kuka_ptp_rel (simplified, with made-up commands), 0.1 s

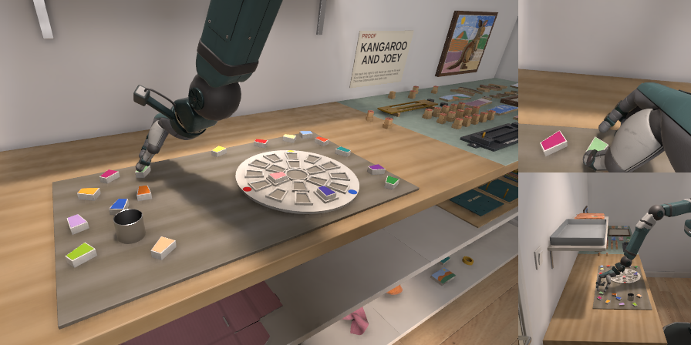R joints -18 88 67 -26 49, 716 256 40, 21 55 -81, 95 -32 3, 17, tips 15 24 124, 15 70 126, 7 43 72. Torso joints 859. Base. Camera 134 352 318, 74 -46 -48, -51 -86 4

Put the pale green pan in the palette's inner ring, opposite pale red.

PTP_REL {A1 -0.26, A2 -0.66, A3 -2.06, A4 6.14, A5 -8.69}
GRIP(16.7)
SET_middle({middle_x 0.8, middle_y 0.0, middle_z 1.4})
